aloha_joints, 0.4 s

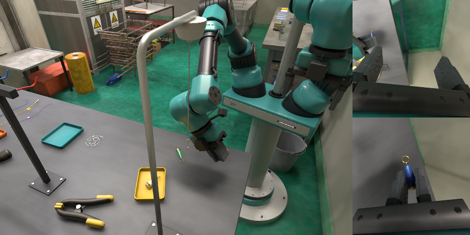R joints -19 54 75 23 56 1, 672 54 86, -15 60 -78, -4 79 61, 17. L joints -19 20 96 -20 72 26, 571 212 314, 0 0 -100, 0 100 0, 94. Camera 1122 269 579, -61 -54 -58, -65 76 -1
[-0.325, 0.345, 1.677, -0.348, 1.254, 0.456, 1.00, -0.333, 0.941, 1.311, 0.408, 0.980, 0.023, 0.18]

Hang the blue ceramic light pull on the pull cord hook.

[-0.325, 0.345, 1.676, -0.348, 1.254, 0.457, 1.00, -0.240, 0.883, 1.391, 0.812, 0.865, 0.121, 0.00]
